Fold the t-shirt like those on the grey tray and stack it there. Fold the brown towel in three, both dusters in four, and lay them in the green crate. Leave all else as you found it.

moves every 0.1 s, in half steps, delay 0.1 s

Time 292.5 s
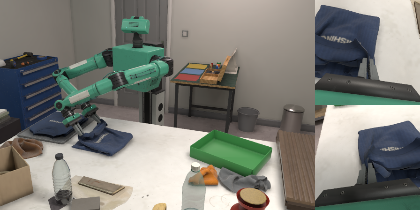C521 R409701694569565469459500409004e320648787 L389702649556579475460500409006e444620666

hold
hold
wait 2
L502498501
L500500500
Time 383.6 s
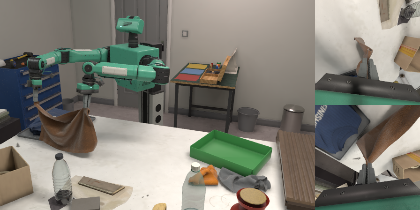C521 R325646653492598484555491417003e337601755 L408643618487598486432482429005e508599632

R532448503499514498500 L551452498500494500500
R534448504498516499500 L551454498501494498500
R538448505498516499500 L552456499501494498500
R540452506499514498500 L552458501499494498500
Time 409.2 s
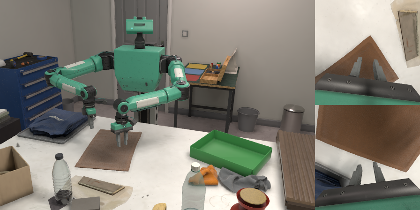C521 R404688643501600501539500408031e337628708 L457692597501600494425497434031e536628649

R490512422498518501500 L514514488501472502500
R491512426498518499500 L514514488502472501500
R492514429498518499500 L510514488502474501500
R491518433498520501500 L510516488502472501500
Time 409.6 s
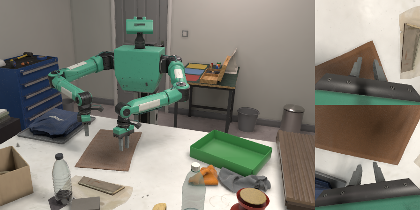C521 R401691626501600500526500404031e346630700 L460695594501600496441497419031e535630650

R491518439498520501500 L509518490502472501500
R492518443499518502500 L509518490502472501500
R495518448499518502500 L507518492501472502500
R495520453498518499500 L506518493501472502500
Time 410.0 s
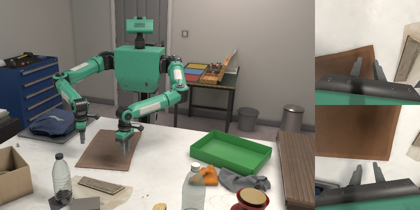C521 R399696612500600500512500401031e355631693 L461700591501600498460498409031e534632650

R494520457498518499500 L506518493502472501500
R493520462498518501500 L502518494502474501500
R495520469498518501500 L499520496500474500500
R495520474500518500500 L499520496500476500500
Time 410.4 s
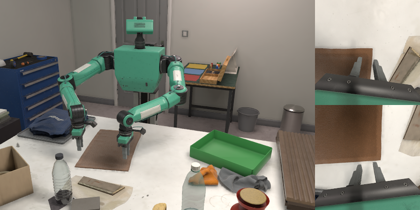C521 R398701602501600500498500400031e363634689 L462704589500600500480500402031e531635650

R496520478500514500500 L499520496500486500500
R495522482499508502500 L501520498
R496524484 L500520500
R498524487498500499500 L499522498
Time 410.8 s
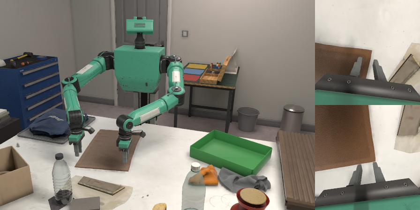C521 R397706597500600500489500401031e371636686 L462710588500600500489500401031e529637651

R497526491498500499500 L498522499
R498526493 L500520500
R499524496 L500518500
R501520498 L500518500
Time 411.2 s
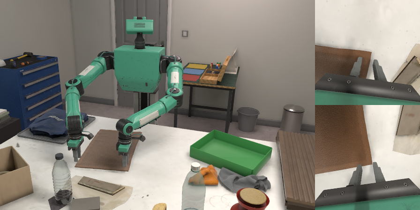C521 R396712594501600500489500401031e376639684 L461715587500600500488500401031e526640652

R498518499 L499516502
R500516500 L499512502
R499510502 L500508500500498500500
R501506502 L502504501
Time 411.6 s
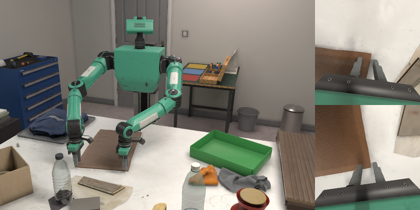C521 R396717593501600500489500401031e380640684 L461718586500600500488500401031e524641652

R501502504
L501498502
hold
R501498504 L499498504
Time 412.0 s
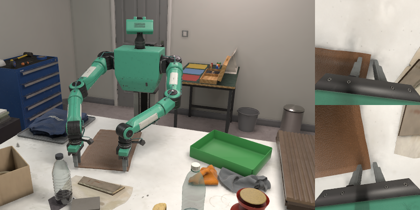C521 R396718593500600500489500401031e380641684 L461719586500600500489500401031e524642652

hold
hold
R503496505 L503496503
R505496506
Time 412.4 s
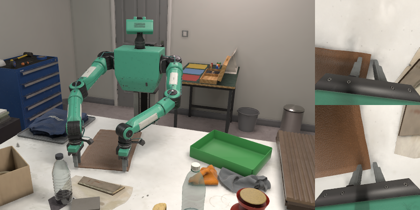C521 R396718593500600500489500401031e380641684 L461719586500600500489500401031e524642652

hold
hold
hold
R501498504502500501500 L501500502502500501500
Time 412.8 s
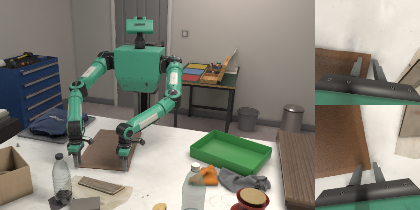C521 R396718593500600500489500401031e380641684 L461719586500600500489500401031e524641652

R501502504504500499500 L501502502504500501500
R501504502506500500500 L501504504506500500500
R501504504506500500500 L501506504509502498500
R501504504506500500500 L501506502509500498500
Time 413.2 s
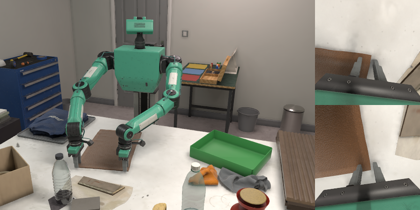C521 R397719593501600504489504401031e388641682 L461720586501600505489505401031e520642653

R500502508504500499500 L501504504506500500500
R505496512 L501502504504500499500
hold
R499496510500500500500
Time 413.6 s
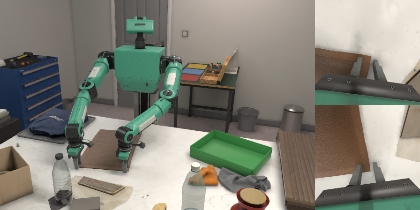C521 R396720593501600506489507401031e395640680 L461721586501600509489509401031e516643654

hold
hold
hold
hold
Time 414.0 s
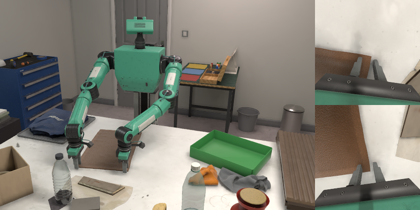C521 R396720593501600507489507401031e398640680 L461721586501600508489509401031e516643654

hold
R500498513498500499500 L501500504
R500502513496500501500 L503502505
R497504511494500500500 L501504504
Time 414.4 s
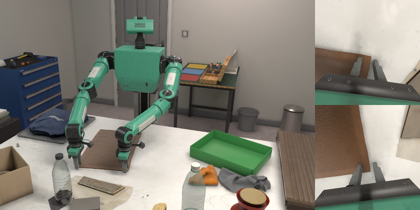C521 R396720593501600505489505401031e391641681 L461722586501600508489509401031e516643654

R500504508494500500500 L501504504
R500506506494500500500 L501506504
R502506507494500500500
hold
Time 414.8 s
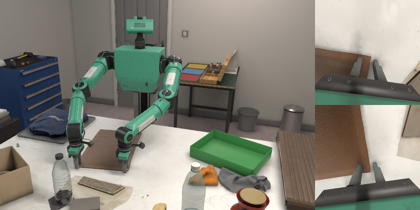C521 R396721594501600500489500401030e383642683 L461722586501600508489508401031e516643654

R501508504500500500495 L501506504500500500494
R500506506 L502506507
R502506509499500502491 L502506509502500501489
R500506508 L502504509
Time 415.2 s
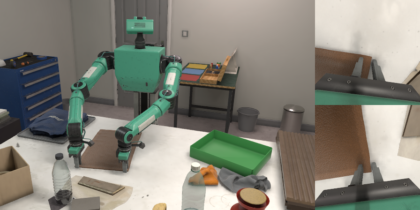C521 R397721594500600500489500401021e382642684 L461722587501600508489509401020e516643654

R500506508498500499494 L502504509500500500494
R502506509 L502506509
R502506509500500500493 L502506509500500500494
R500506508 L502504509
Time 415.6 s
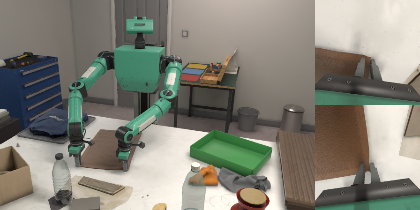C521 R397720595500600500489500401009e379642685 L461722588501600509489509401010e518643653

R500506508500500500497 L502506507500500500497
R499506510 L503506509
R500506508 L503506509
R502506509 L503506509500500500495
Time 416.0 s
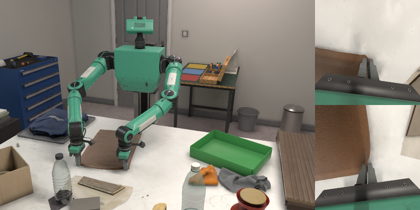C521 R397720596500600499489499401005e377642686 L461722589501600508489508401006e520643653

R501506511 L502504509
L502506507
hold
hold
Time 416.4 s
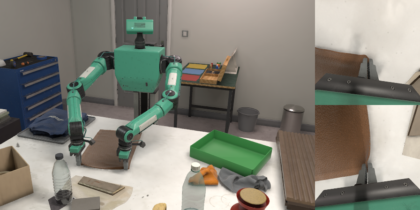C521 R397720597500600499489499401005e375642686 L462722589501600508489508401004e521643653

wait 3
R499504504
R500500506 L502502507498500499500
R500496508 L502496509496500499500
R500488508 L503490511496500501500
R501480511498500499500 L503484511493500502500
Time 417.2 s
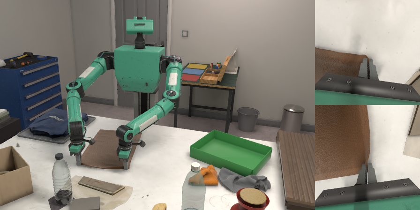C521 R397720598500600500489500401004e373642687 L462721590501600506489506401003e525643653

R502474515 L502478513491500502500
R503470518498500501500 L503472518489500501500
R502468520498500501500 L502468520492500500500
R504468522496500499500 L502468521496500501500
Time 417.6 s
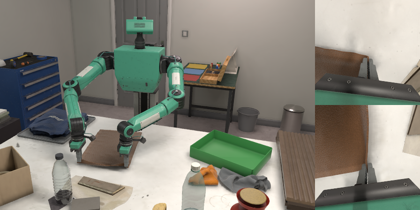C521 R397714600500600498489498401004e366639689 L462717593500600500488500401003e533640652

R503466526 L503466524496500501500
R502464528498500501500 L505464526496500501500
R503464530498500501500 L503462530496500501500
R503466532498500499500 L503462530
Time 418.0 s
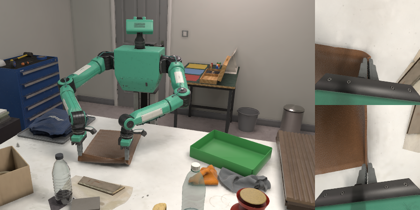C521 R398706607500600495489495401004e357636693 L463708599499600496489496401003e541637651

R503466532496500499500 L503462530496500501500
R503466532496500501500 L503464532
R505466533496500501500 L505464533496500501500
R506464535496500501500 L505464533494500500500
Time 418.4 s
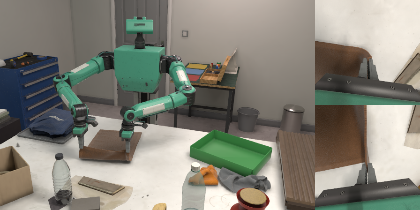C521 R398700613499600492489492401004e349633698 L463702605499600493489493401003e547634652

R504464537496500501500 L506464535492500500500
R504464537494500500500 L504462537492500500500
R504464537494500500500 L506462537491500502500
R504466537494500500500 L505464539491500502500
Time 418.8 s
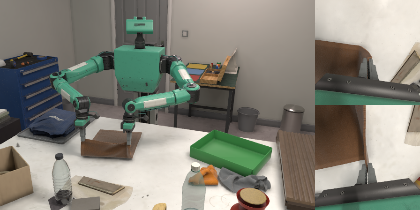C521 R399692620499599487489487401004e342630703 L464694612499599487489487402003e553630652

R506472537494500500500 L506470537492498500500
R505480539494500500500 L503476539492500500500
R505490539493500502500 L503486539491500502500
R506498537491500502500 L506494537489500501500
